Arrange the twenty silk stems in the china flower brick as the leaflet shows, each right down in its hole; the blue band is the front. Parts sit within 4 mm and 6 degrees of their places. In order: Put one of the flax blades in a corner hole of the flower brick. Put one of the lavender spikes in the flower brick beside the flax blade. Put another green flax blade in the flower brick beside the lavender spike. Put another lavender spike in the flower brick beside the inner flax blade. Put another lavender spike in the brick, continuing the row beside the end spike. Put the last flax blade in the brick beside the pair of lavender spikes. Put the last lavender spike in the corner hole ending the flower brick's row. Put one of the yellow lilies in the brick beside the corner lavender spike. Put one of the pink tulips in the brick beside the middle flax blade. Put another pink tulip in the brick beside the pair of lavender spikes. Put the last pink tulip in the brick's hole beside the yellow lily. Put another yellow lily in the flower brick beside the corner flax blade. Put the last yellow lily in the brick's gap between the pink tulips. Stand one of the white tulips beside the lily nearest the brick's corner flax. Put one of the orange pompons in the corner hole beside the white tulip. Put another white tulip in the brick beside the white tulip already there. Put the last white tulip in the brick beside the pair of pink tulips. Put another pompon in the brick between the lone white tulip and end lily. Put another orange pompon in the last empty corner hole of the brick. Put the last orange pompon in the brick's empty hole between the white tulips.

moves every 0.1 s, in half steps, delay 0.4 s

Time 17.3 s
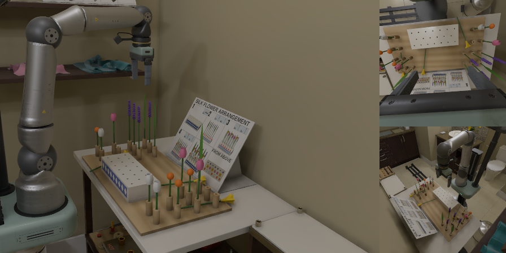C518 R455564597500600500450500587110e393518534

hold
B500500504
B500500516
B500500531
B500500546
B500500557
B500500565
B500500569
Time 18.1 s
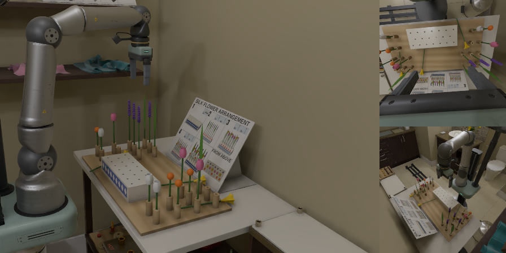C518 R453564600500600500447500585110e392518534

B500500569
B500500565
B500500558
B500500548
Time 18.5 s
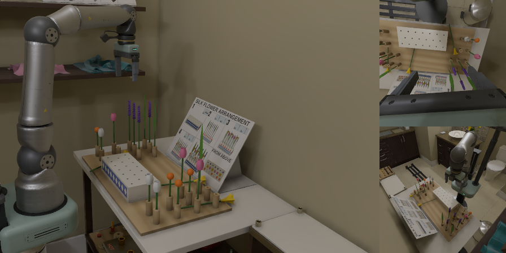C518 R437564612500600500433500574110e390518537

B500500535
B500500519
hold
hold
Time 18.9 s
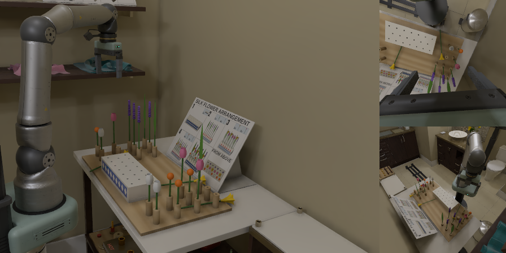C518 R418563623500600500420500560110e386518539

B500500500
R503500499 B500500502
R505500498500502500500 B500500504
R508500497 B500500506
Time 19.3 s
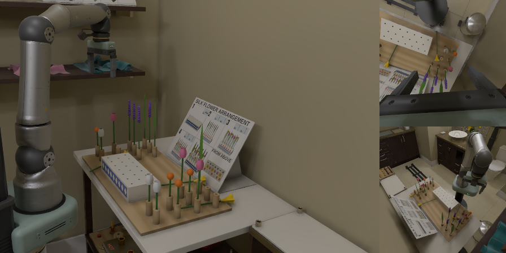C518 R413564625500600500417500556110e385518540

R510500496500504500500 B500500508
R515500495500504500500 B500500510
R520500493500504500500 B500500512
R521500491500506500500 B500500514
R523500492500506500500 B500500516
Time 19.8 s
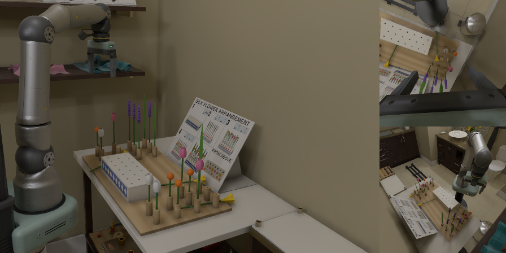C518 R413564625500600500417500556110e385518540

R525500491500506500500 B500500518
R528500490500508500500 B500500519
R529500488500508500500 B500500520
R530500488500508500500 B500500521
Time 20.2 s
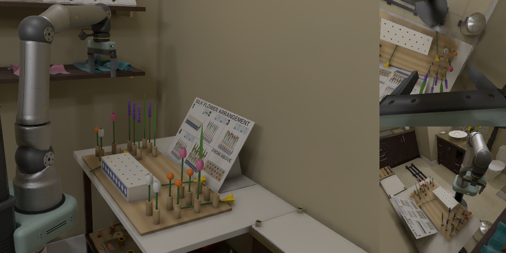C518 R413564624500600500417500556110e384518540

R533500487500510500500 B500500522
R534500485500510500500 B500500523
R534500485500510500500 B500500524
R533500487500510500500 B500500524
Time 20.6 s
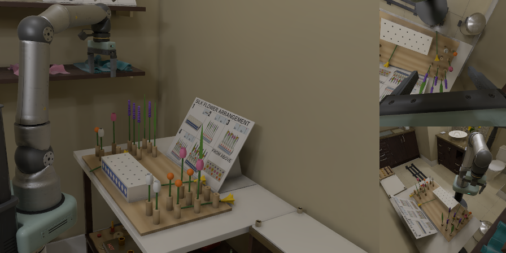C518 R413564625500600500417500556110e384518540

R533500487500508500500 B500500523
R533500487501508498500 B500500522
R533500487501510498500 B500500522
R531500487500510500500 B500500522
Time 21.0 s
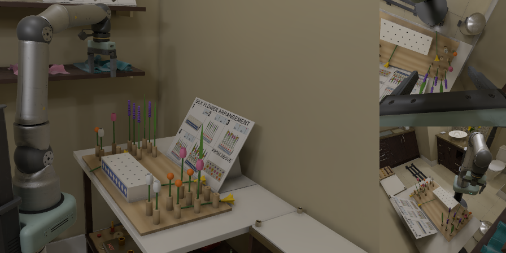C518 R413564625500600500417500556110e383518540

R530500488500508500500 B500500521
R528500490500506500500 B500500519
R525500491498506499500 B500500517
R523500492498506499500 B500500516
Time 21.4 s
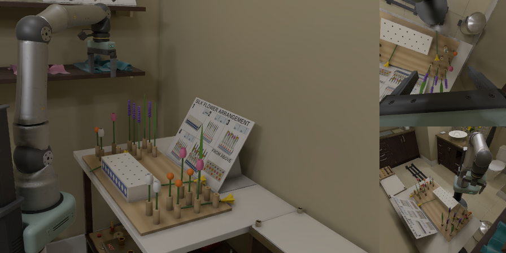C518 R413564625500600500417500556110e382518540

R520500493500506500500 B500500514
R518500492500506500500 B500500512
R516500493500504500500 B500500510
R510500496500502500500 B500500508
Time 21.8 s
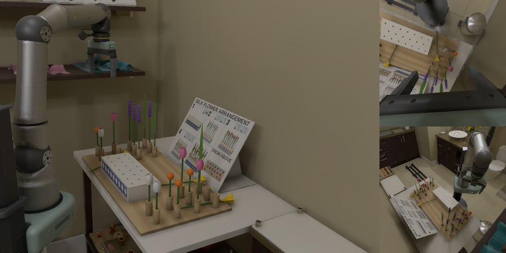C518 R413564625500600500417501556110e382518541

R507500498500502500500 B500500506
R504500500
hold
hold
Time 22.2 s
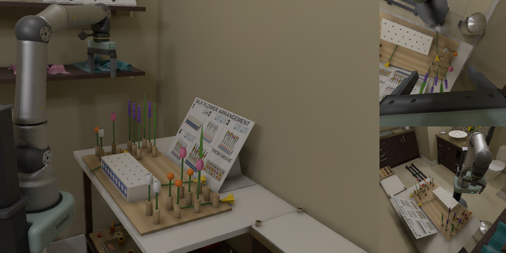C518 R413564625500600500417500556110e382518541

hold
R518508503503494499500
R539518509505484498484
R563528514509472495500
R581532517511462494460
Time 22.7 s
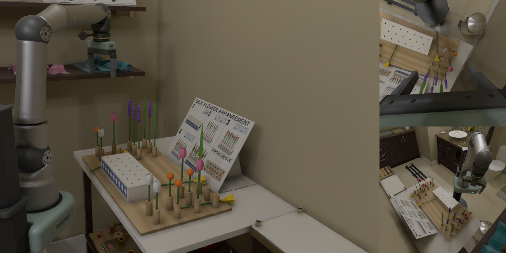C518 R413564625500600500417500556110e381518541

R588534518516456493470
R591534519517452494473
R590532518519450497500
R589532520518450498494
